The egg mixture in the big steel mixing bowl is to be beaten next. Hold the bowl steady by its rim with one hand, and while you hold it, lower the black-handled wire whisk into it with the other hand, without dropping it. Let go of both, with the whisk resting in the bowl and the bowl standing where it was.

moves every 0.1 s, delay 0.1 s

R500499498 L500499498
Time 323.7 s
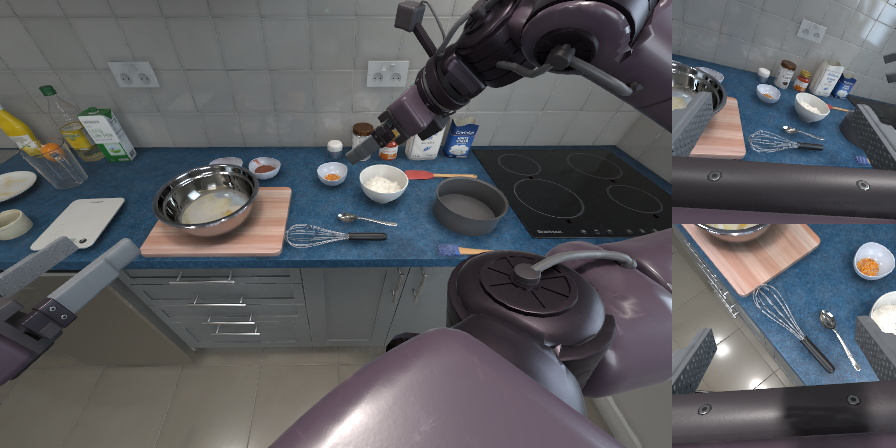C545 R514558358449573545556488582110e608539293 L434559301530507595592472474110e401601178

R501502499 L498503504499498499500
R502507501500499499500 L495509512497496497500
R503513503500498498500 L492514519495494494500
R503517505501497498496 L489517524493491492491
R504519505501496497500 L488518526491490491500
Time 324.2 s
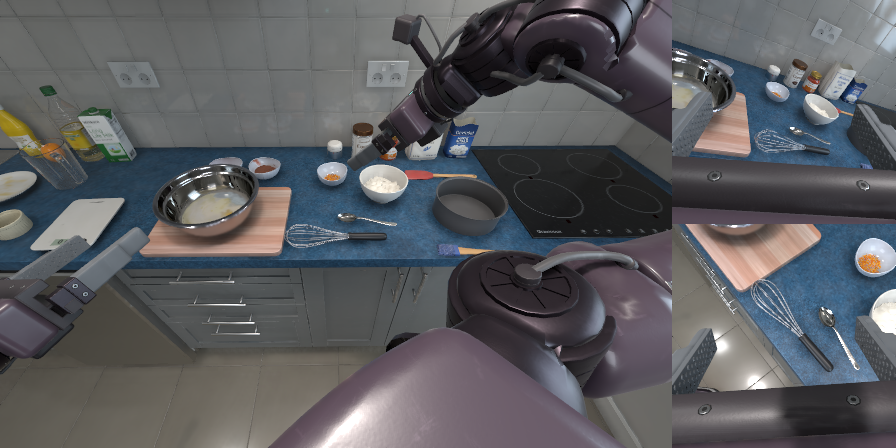C545 R514562360449574544554487583106e608539292 L431564308523511597592464482103e401602182

R505522505501495496489 L488517525491489491493
R505525506501494496500 L489517523491488490500
R505527506501493495489 L489517522490488490493
R506528507501493494500 L489517521490489490500
R506528507501492494489 L489516520490489490494
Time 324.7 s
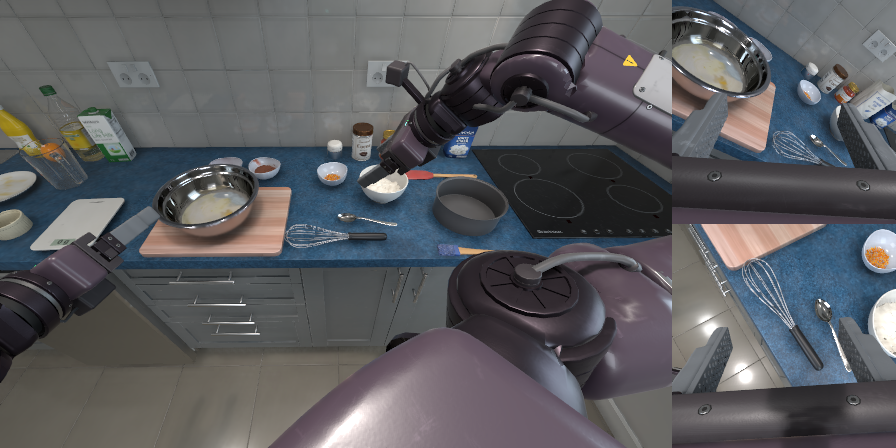C545 R517576364451577540543482588084e608540291 L425574322506526596584446510087e401603197

R505528507501492494500 L490516520490488490500
R505528506501492494489 L490515519491488490493
R505527506501492494500 L491515518491489490500
R506527506501492493489 L491516518490489490494
R506527507501492493500 L491516518490488490500e510494534
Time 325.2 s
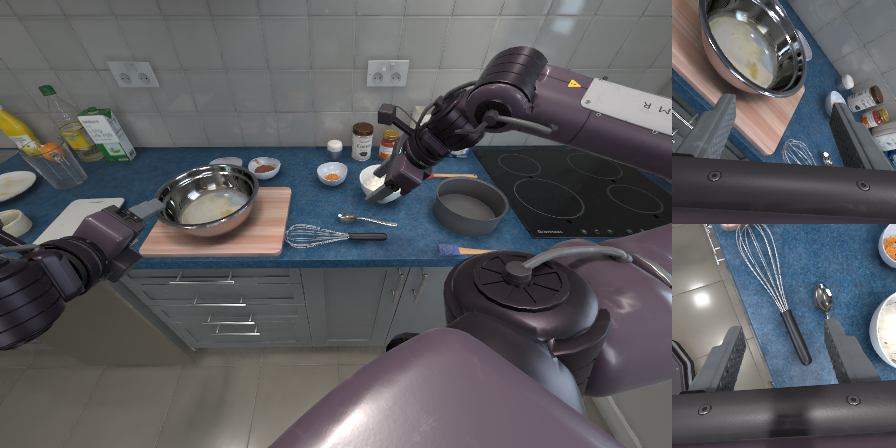C545 R520593368455583534526476594055e607537294 L419584334492544590567436537068e402601213

R505527507501492494495e496502516 L491516518491488491493
R505528507501492494500 L491516518491489491500
R505527507501493494500 L492516518490489490500
R505526506501493494500 L491516518490488490500
R505525506501494495500 L491517518491488490500
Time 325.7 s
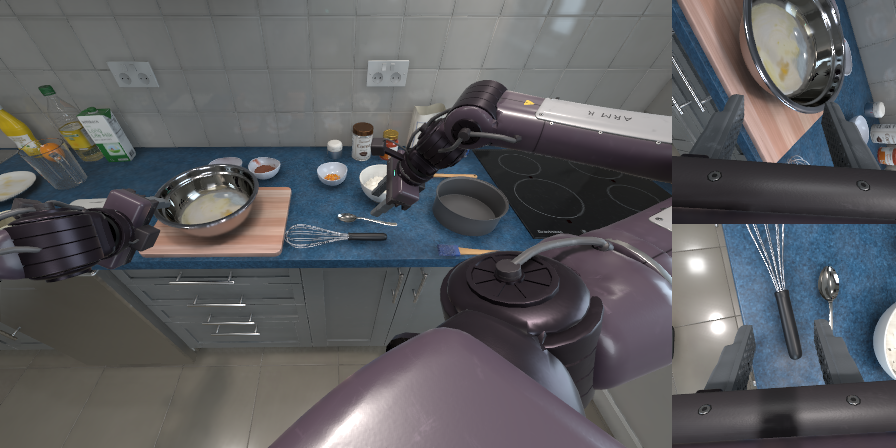C545 R522609373460587528508473596046e604537301 L414593345484562577543434562061e407597230

R504522505501495496500 L491519519491489490500
R504520504501495496500 L491519520491489491500
R503518504501496497500 L492519519492490492500
R503517504501497498500 L493519517492491492500
R502514503501497498500 L494518515494492493500
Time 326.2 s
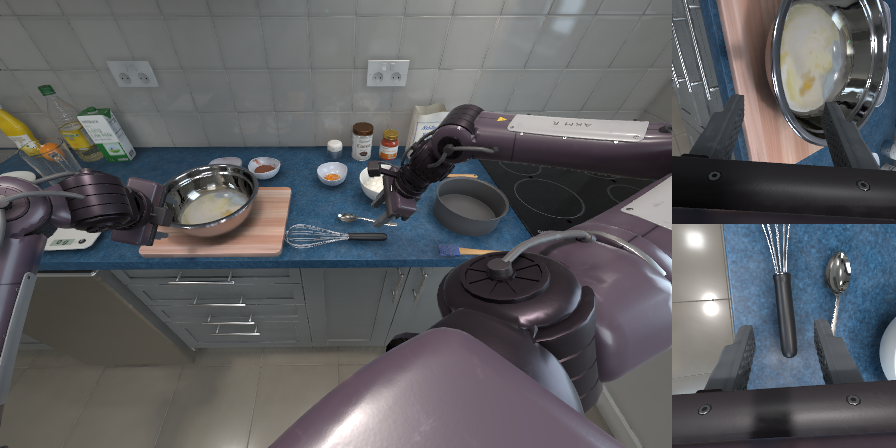C545 R524621377464590526497471596046e602537308 L409605356482577561517441579061e414588244

R501512502500498498500 L495516512496493495500
R502507500500499499500 L496511507497496497500
R501502499
L500499498
hold
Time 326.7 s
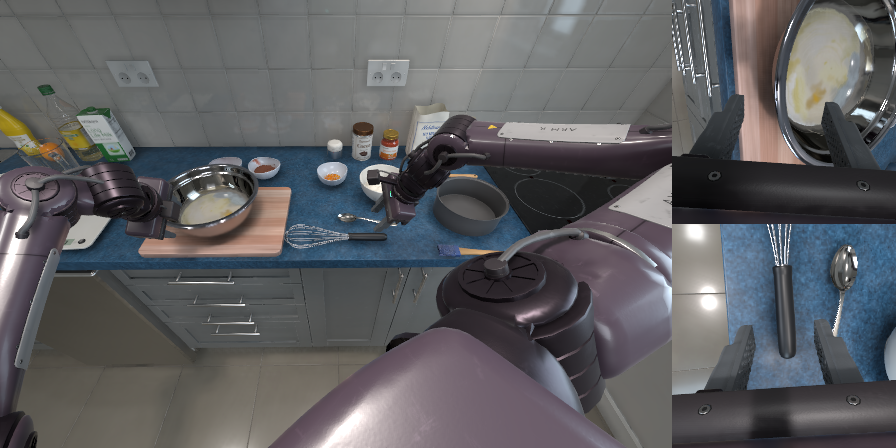C545 R525626378465590525494471595046e600538310 L407611361483582554506446584061e417582251

hold
hold
hold
R500498498 L501498498
hold
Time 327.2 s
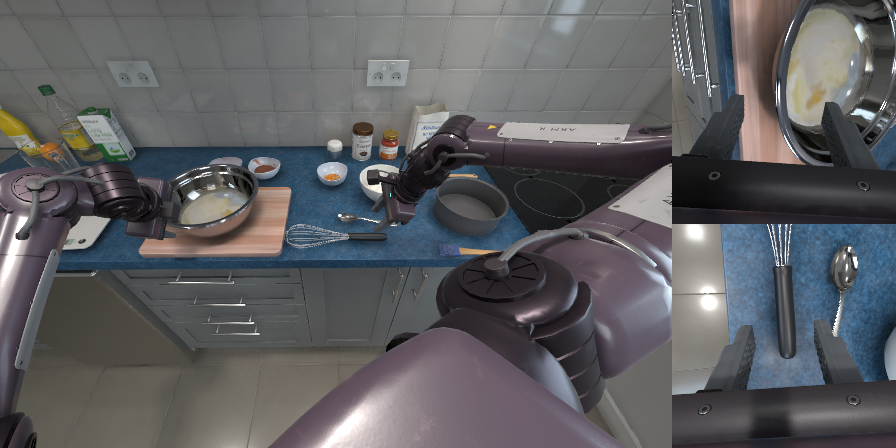C545 R525626378465590525494471595046e600538310 L407611361483582554506446584061e417582251

hold
hold
R500500499 L500501499
R503510502 L497511505
R506522506 L494521511
R507529508 L493526515
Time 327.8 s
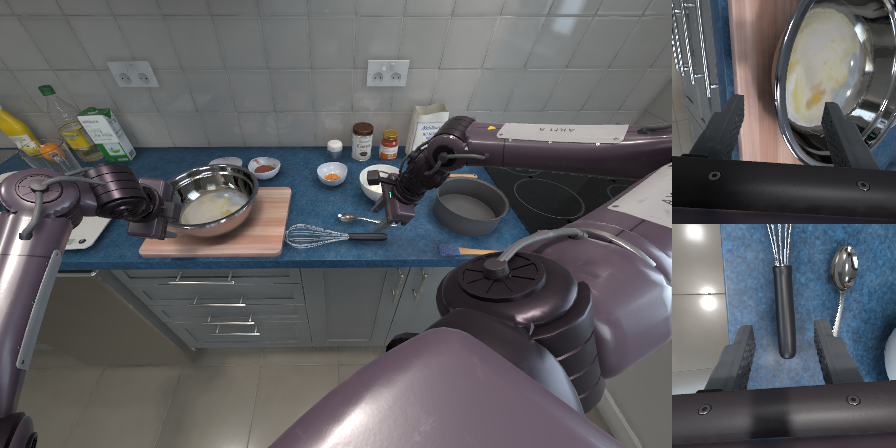C545 R526628379465590525494471595046e600538311 L406613363483582554506446584061e417582251

R507531508500499500500 L494525515500500500477
R504529507 L495521513
R501525506501500500486 L496517510
R499521505 L497513507
R498517504 L498509504
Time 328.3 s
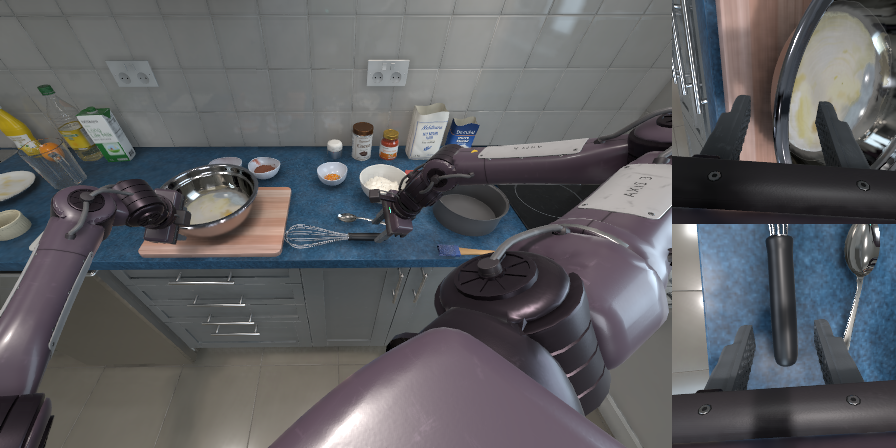C545 R528644383465590525493471595046e597542318 L403626371483583554506446584044e422578255

R497513502 L499504501
R497510501
R498504500
hold
hold
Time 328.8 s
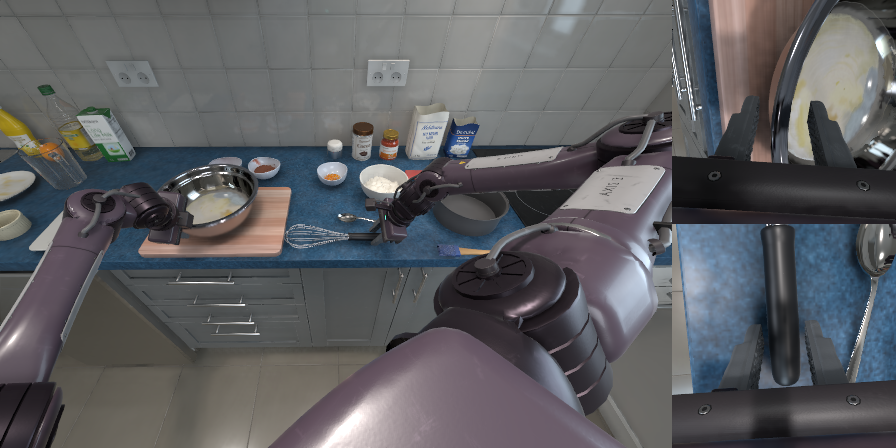C545 R527651385465590525493471595032e594546322 L402629373483582554506446584038e424577257

R500499499500500500468 L501499497501500500462
hold
L500500497
hold
hold
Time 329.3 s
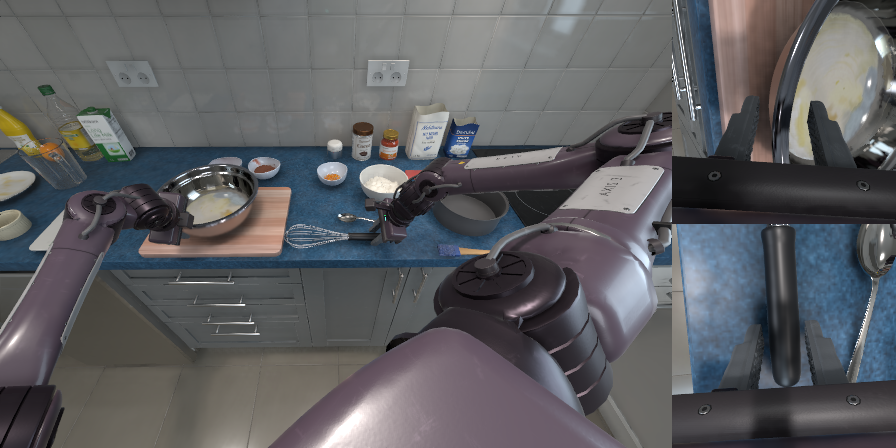C545 R526651385465590525493471595027e594546322 L402629373483582555506446584034e423577256

hold
L500499497
hold
hold
hold
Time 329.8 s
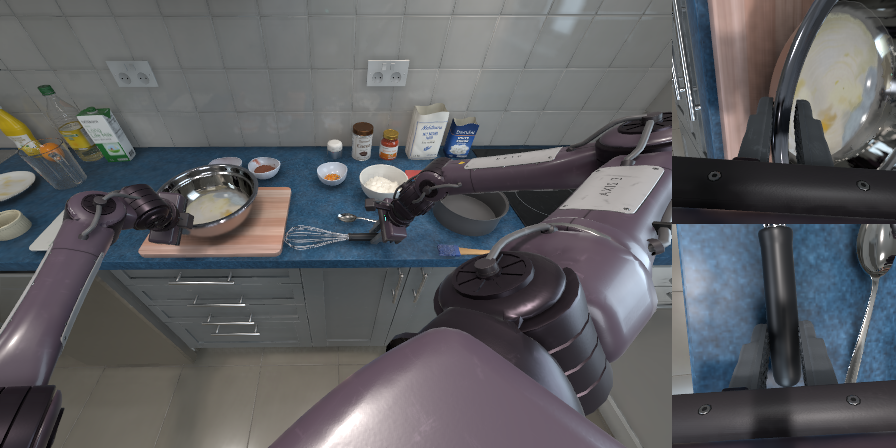C545 R526651385465590525493471595022e594546322 L402629373483582555507445583016e423577256

hold
hold
L500499496
L500499495
hold
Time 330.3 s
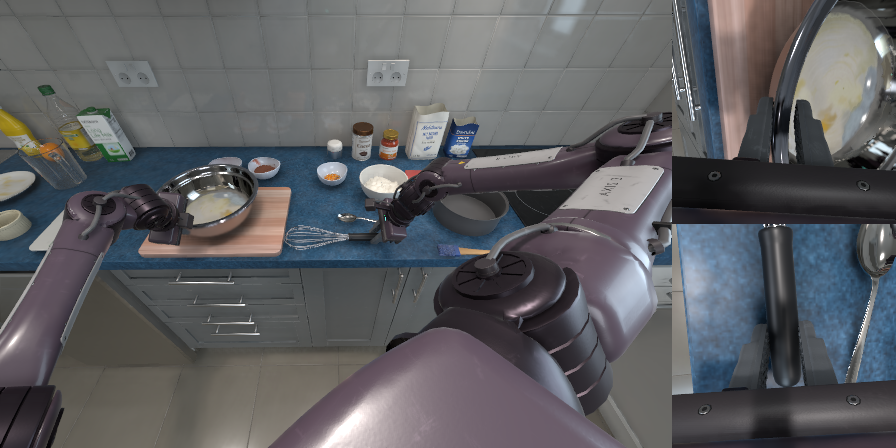C545 R526651385465590525493471595022e594546322 L402629373483582555507445583016e423577256

hold
R499489499
R497477499e503501496
R494469501
R493465503
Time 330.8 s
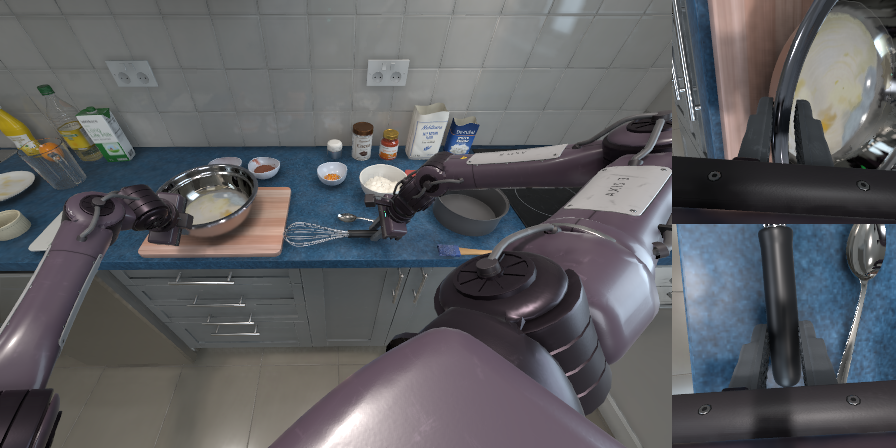C545 R526647385465590525493471595022e595545320 L402629372483582555507445583016e423578255

R491467503 L500499496
R490473503
R493484502
hold
hold
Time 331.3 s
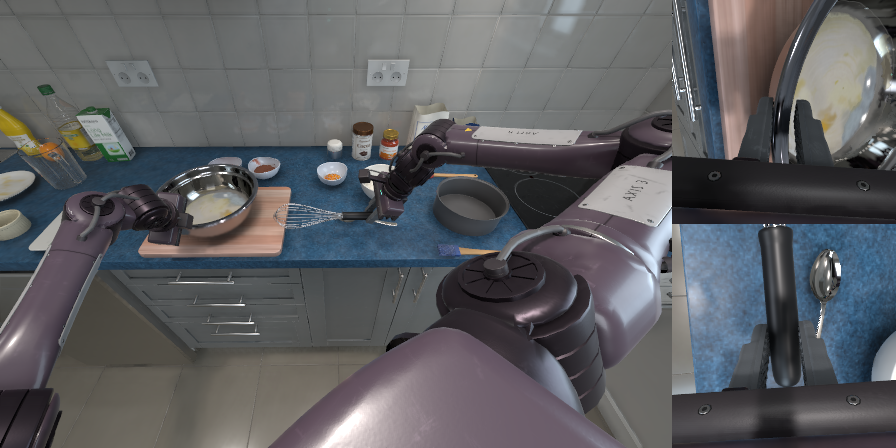C545 R522632388465590525493471595022e596545319 L402629373483582555507445583016e423578256

hold
hold
hold
hold
R501498497
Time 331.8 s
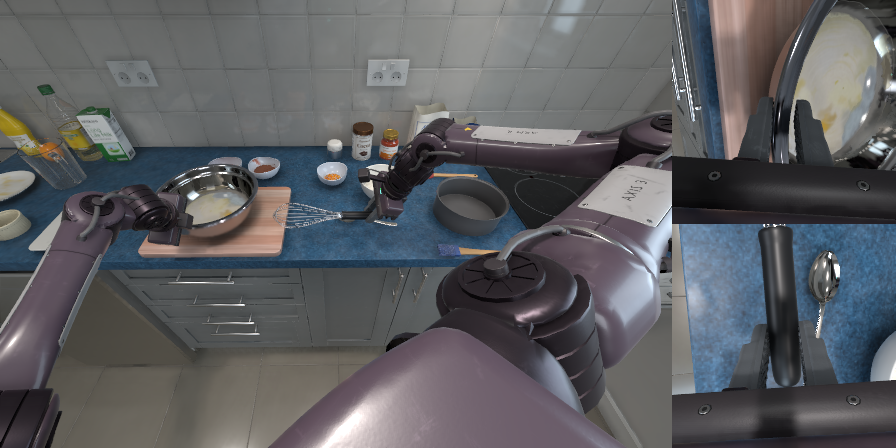C545 R521632388465590525493471595022e596545319 L402629373483582555507445583016e423578256

hold
hold
hold
R491485504
R481470509
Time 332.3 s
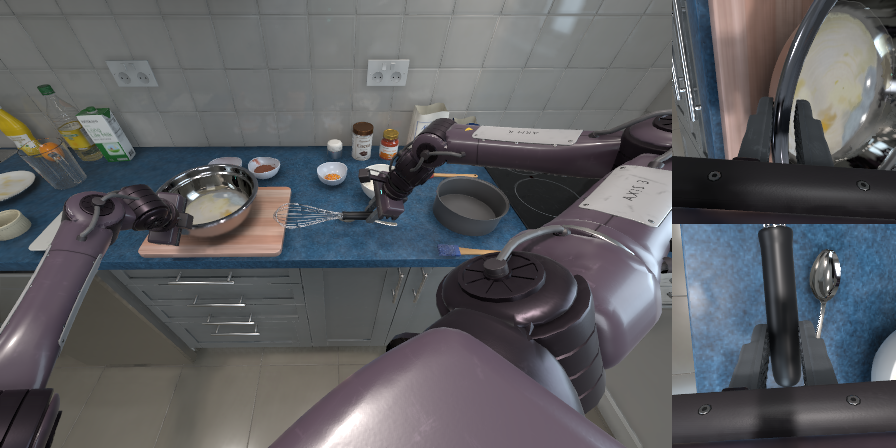C545 R522632388465590525493471595022e596544319 L402629373483582555507445583016e423578256

R473463513
R467463516
R463466519501498498500
R460470521503497496500
R458475521505495495500e450524537
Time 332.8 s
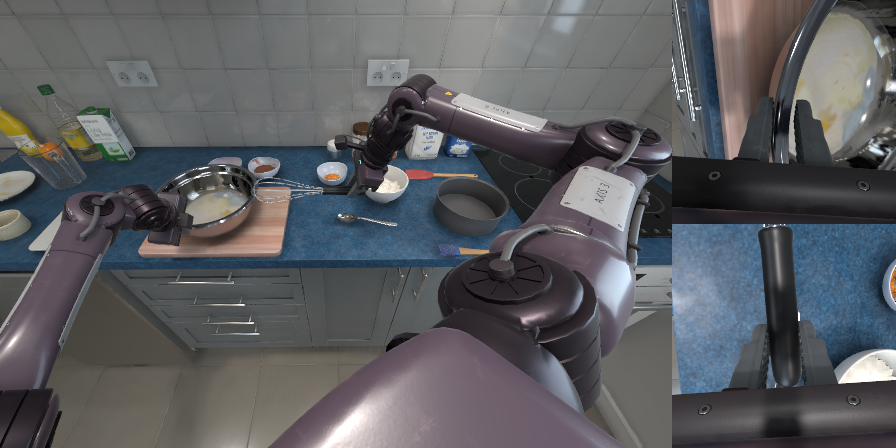C545 R506615396466591525491471595022e586553331 L402629373483582555507445583016e423578256

R456480521506493493500e446511533
R456485521507493492500e446496528
R455487521508492492500e445488523
R454491520508492491500e444484517 Le505495505
R453496520508492490500e441480512 Le505494505
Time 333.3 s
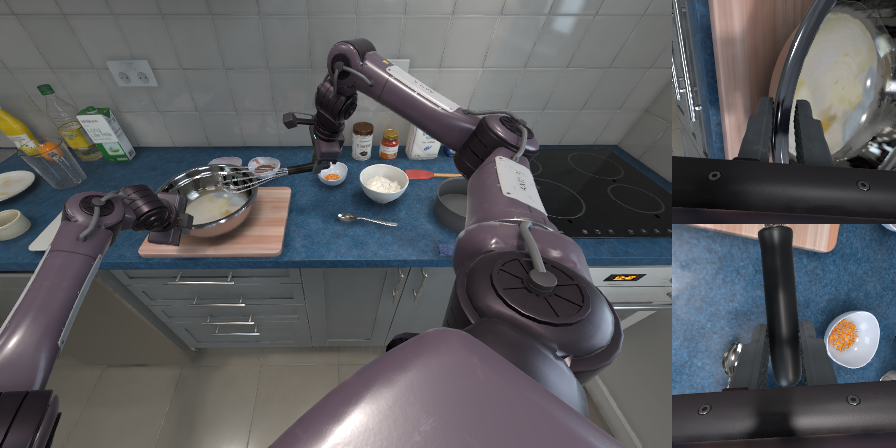C545 R482605409474592530475463590022e559557346 L402629372483582555507445583016e423578255

R452500519508491491500e440478507
R452505517508491492500e440479501
R456510515508492492500
R460513511507494493500
R465517506506495495500
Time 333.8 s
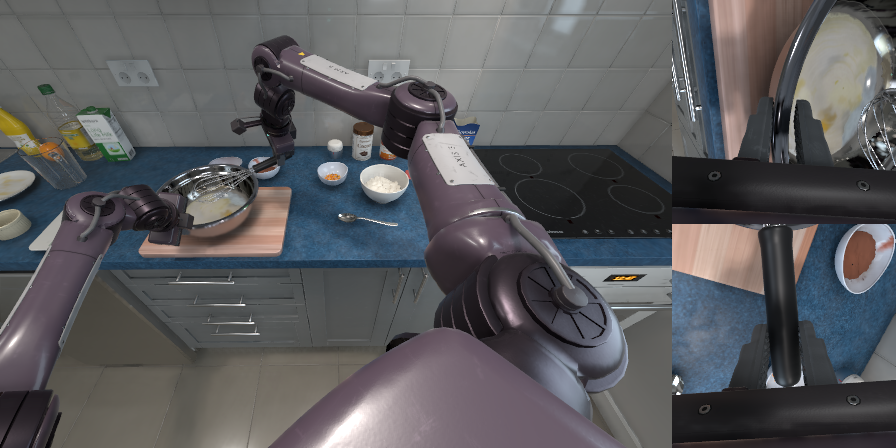C545 R456607419485591539455458579022e527547349 L403629372483582555507445583016e423578255

R471519502505495496500
R478519499503497497500
R484517496502498498500
R489514495
R493510495
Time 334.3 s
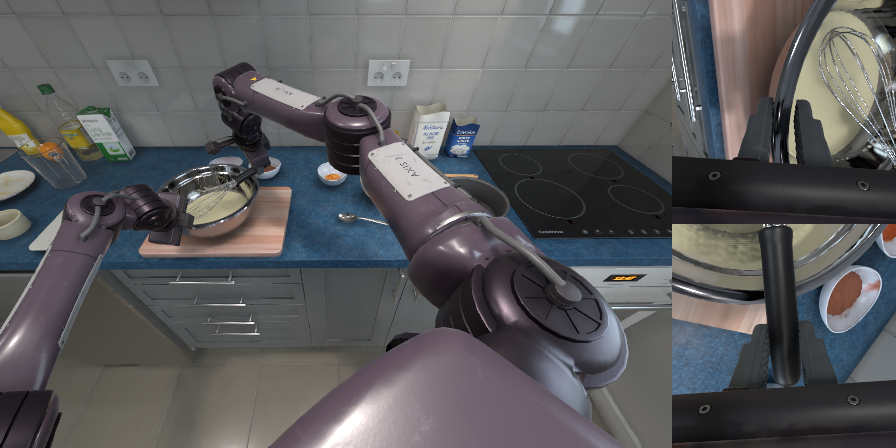C545 R441617421489589544446457572022e508550344 L403629372483582555507445583016e423578255

R497505495
R500501496501500500500
hold
hold
hold
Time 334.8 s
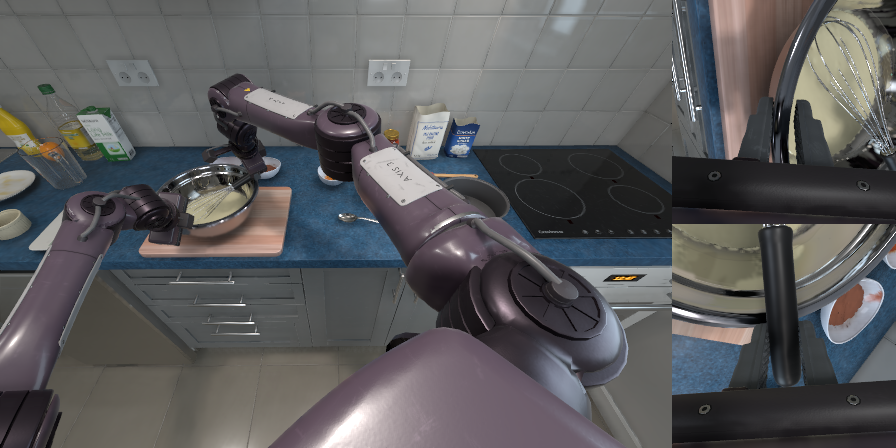C545 R439620420489588545446456572022e505552343 L403629372483582555507445583016e423578255

hold
hold
R502498496
hold
hold
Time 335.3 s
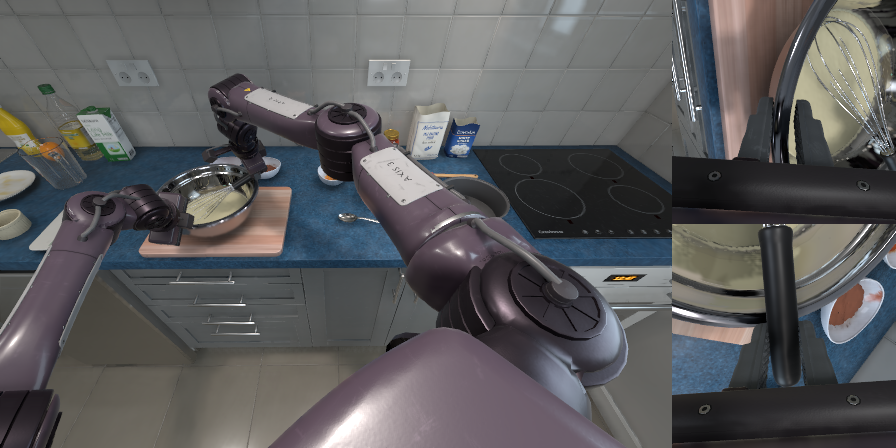C545 R439620420489588545446457572022e506552343 L403629372483582555507445583016e423578255

hold
hold
hold
hold
R502499497500500500522
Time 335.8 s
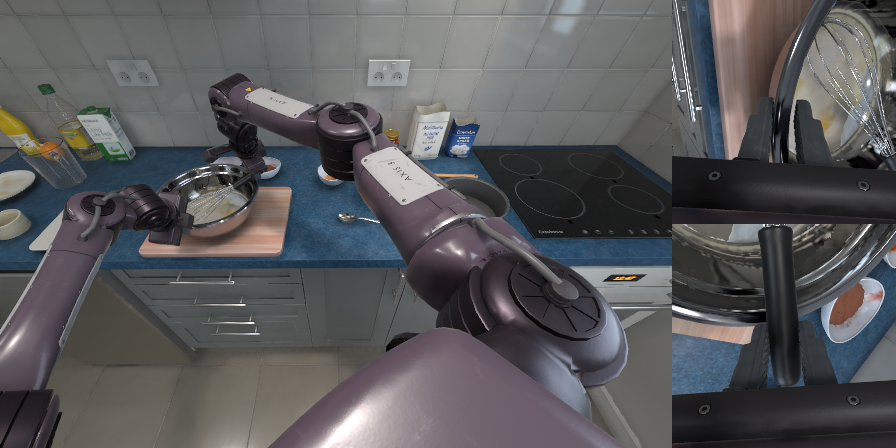C545 R439620420489588545446457572022e506552343 L403629372483582555507445583016e423578255

hold
hold
hold
hold
hold
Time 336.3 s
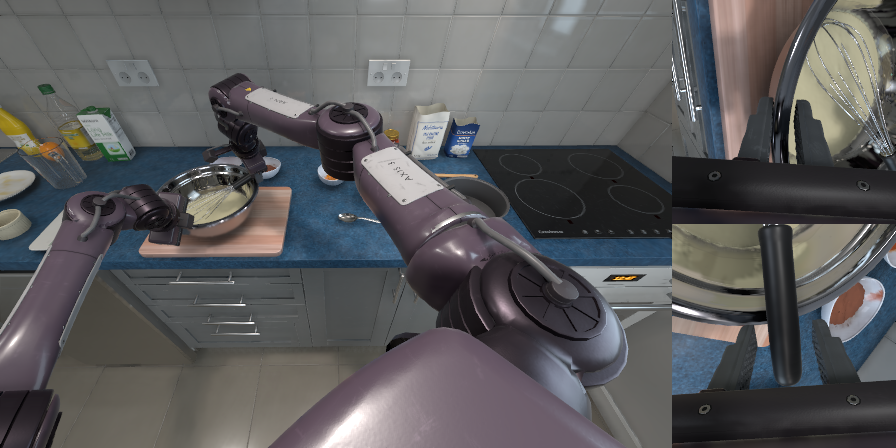C545 R439620420489589545446457572044e506552343 L403629372483582555507445583016e423578255

R501498496 L500499496499499500538
R502493494
R504487491
R509481487
R513477484499499501500
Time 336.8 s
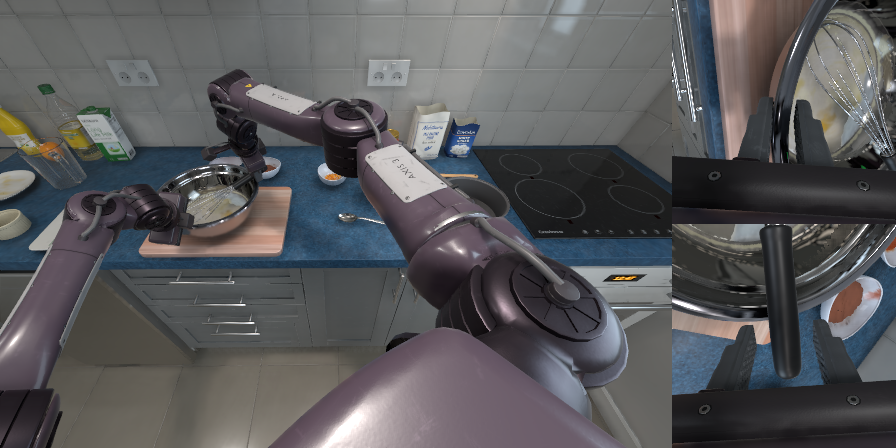C545 R440617419489589545446457572044e508550344 L403629372483582555507446584017e424578256

R517474483499498503500e529487508
R522475482498498503500e533486506
R524478482497498503500e532489504
R522482485498498503500e528494503
R515490490499499502500e517496501 L500499497e503492504
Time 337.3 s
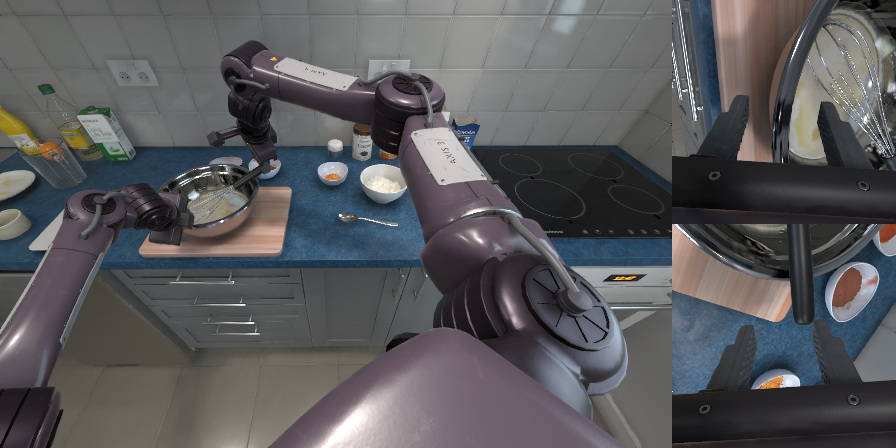C545 R449605410483589543445456571044e528543348 L403629372483582554506446584054e424578256

R505496495 Le502485506
Le502480507
Le504482507
Le507483508
Le508484508
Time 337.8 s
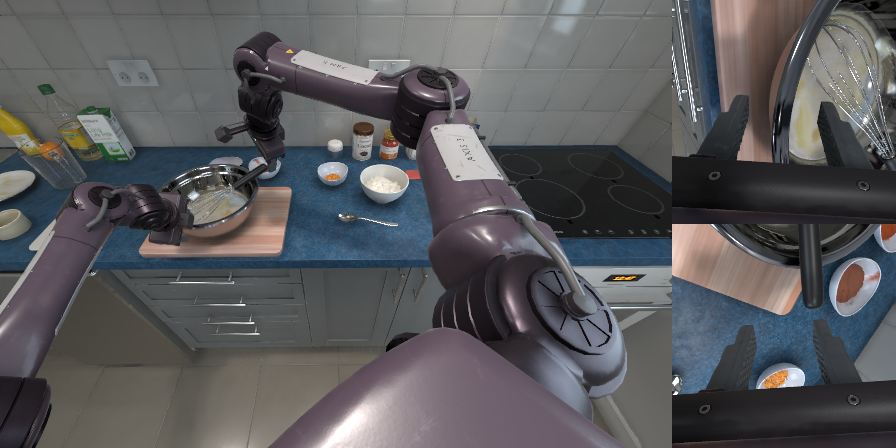C545 R453602408481589541445455571044e533542349 L403629372482582554506446584054e423572257

Le508486507
Le509487507
Le510488507
Le511489507
hold
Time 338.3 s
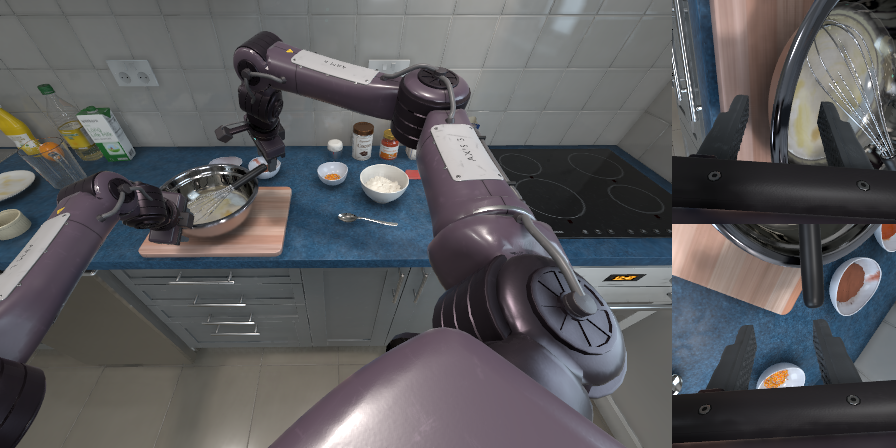C545 R453602408481589541445455571044e533542349 L403629373482582554506446584054e425565260

R501499498 Le507493504
L502498495
R507494495499500501500e505497500 L502491490e490491497
R514490491499499502500e515492499 L504485483e477489488
R516490490e517491498 L505478473499500499500e470488482
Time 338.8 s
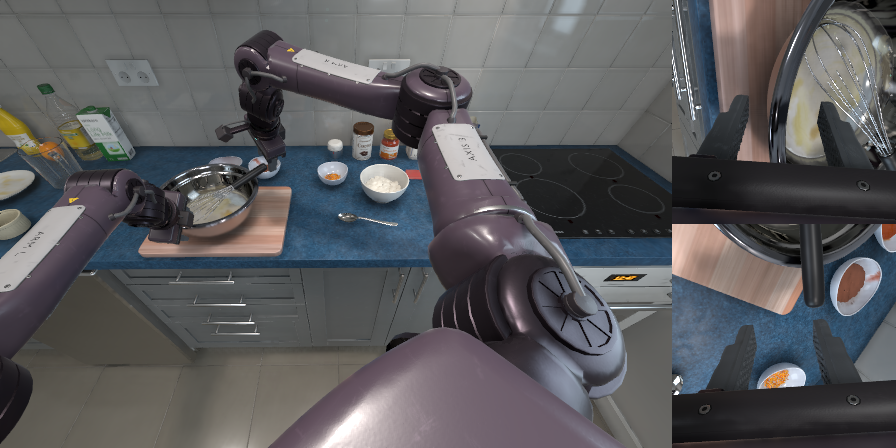C545 R454601408481589541446456571044e535542348 L403628372483582554506446584054e423560259

R513492491499499501500e512495498 L508474467498500499500e470487480
R508495494 L507473462497500499500
R503499498 L507475460496500498500
L506479462495500498500
L505483466496501499500e487486486
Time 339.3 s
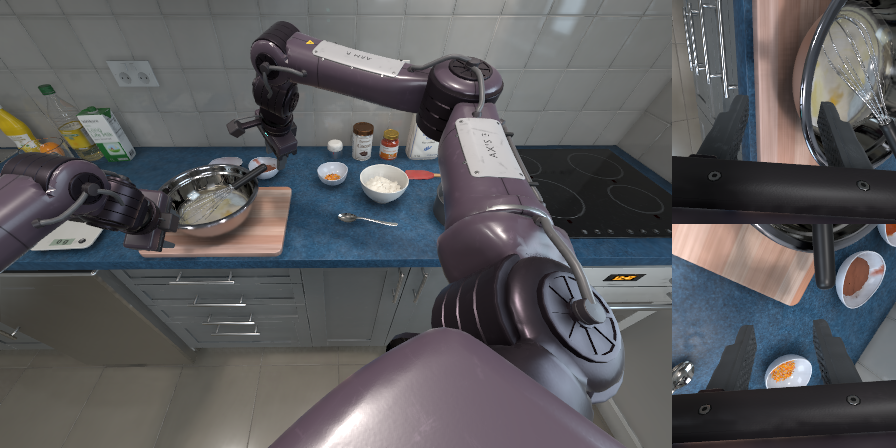C545 R460598406478589539446455571044e542539348 L406615355484584551505449586054e404553246

L505487472497501499500
L504489477498500499500
L503493486
L501498494499500500500
hold
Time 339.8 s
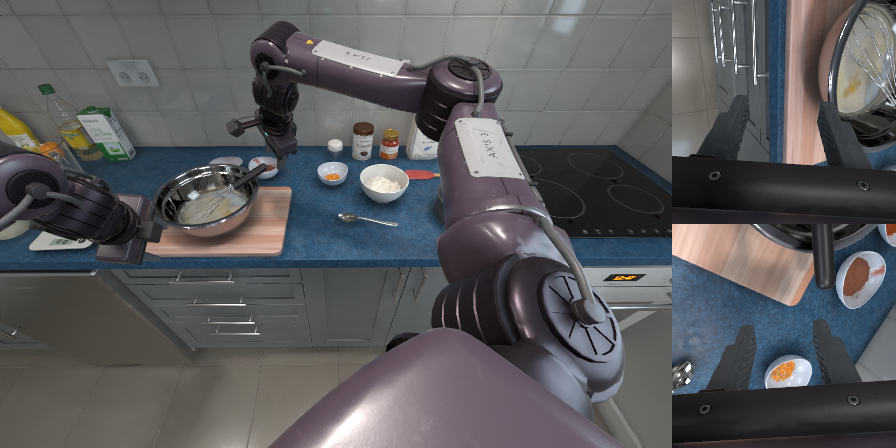C545 R460598406479589539446456571044e542539348 L409608342485587547505453588054e398548238

hold
hold
hold
hold
R499498498
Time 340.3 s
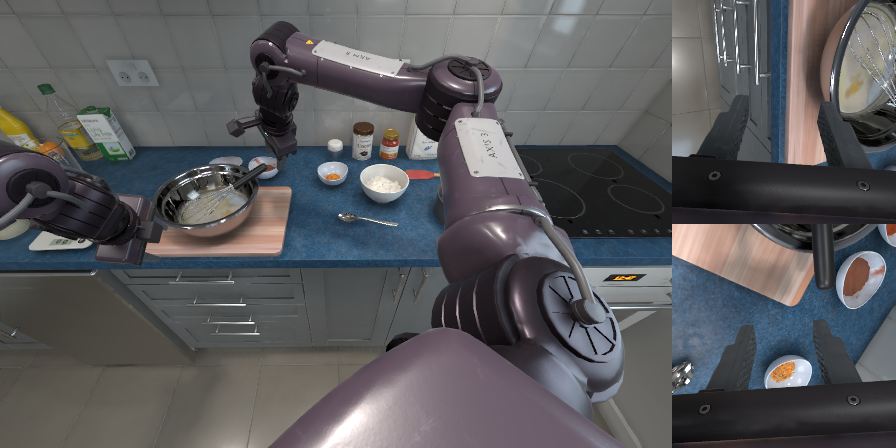C545 R460599406479589539446456571044e542539348 L409608341485587547505454588054e399548238

hold
hold
hold
hold
hold
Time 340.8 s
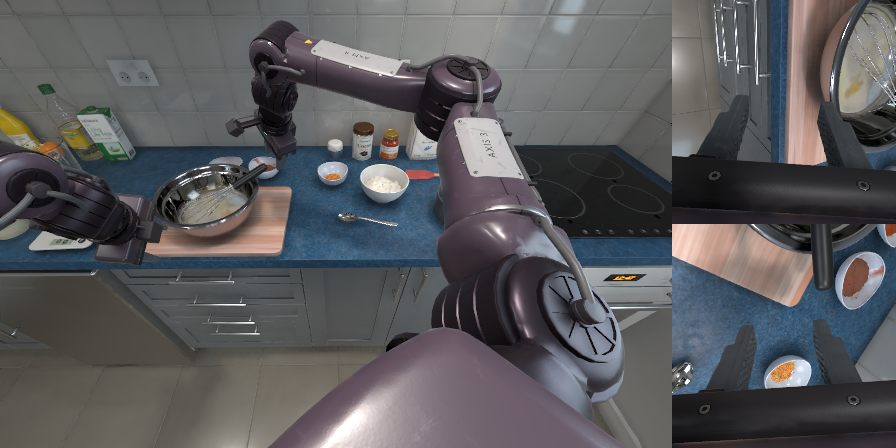C545 R459598406479589539446456571044e542539348 L409608341485587547505454588054e399548238

hold
hold
hold
hold
hold
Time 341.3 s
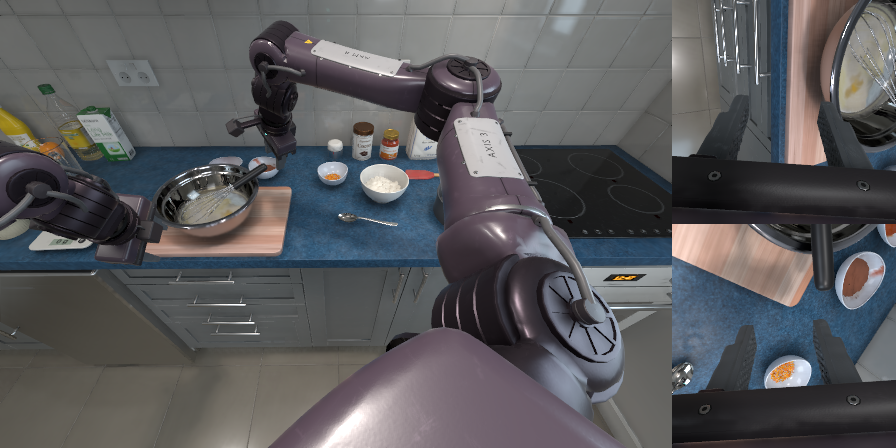C545 R459598406479589539446456571044e542539348 L409608341485587547505454588054e399548238

hold
hold
hold
hold
hold
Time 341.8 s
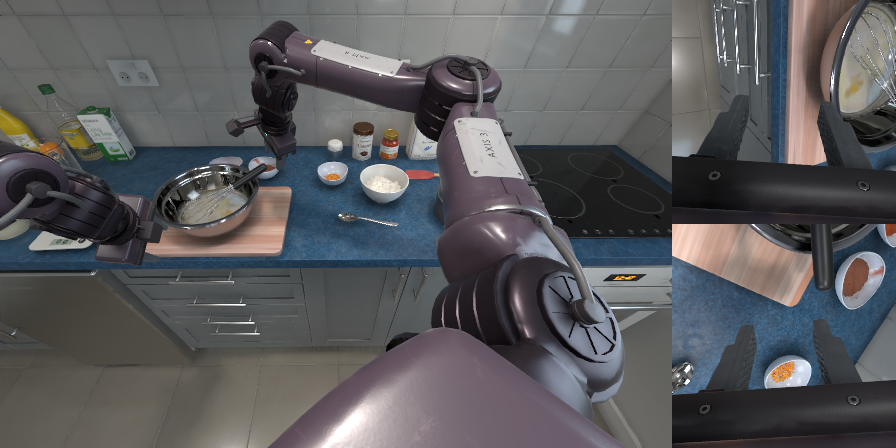C545 R459598406479589539446456571044e542539348 L409608341485587547505454588054e399548238

hold
hold
hold
hold
hold
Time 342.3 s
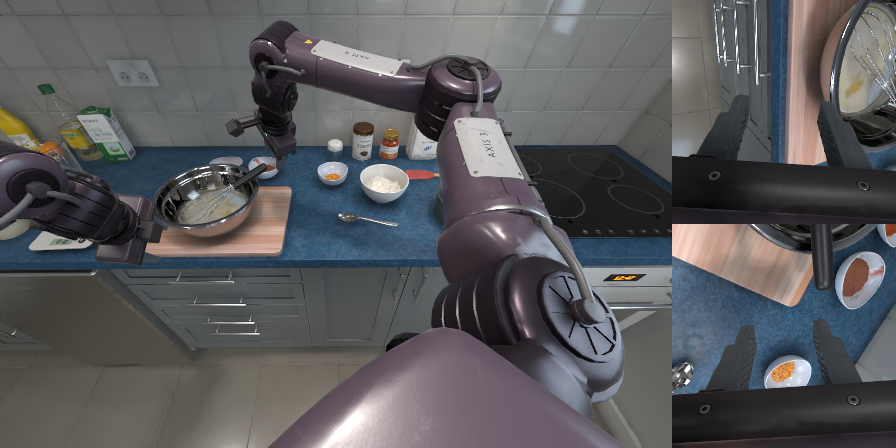C545 R459598406479589539446456571044e542539348 L409608341485587547505454588054e399548238

done
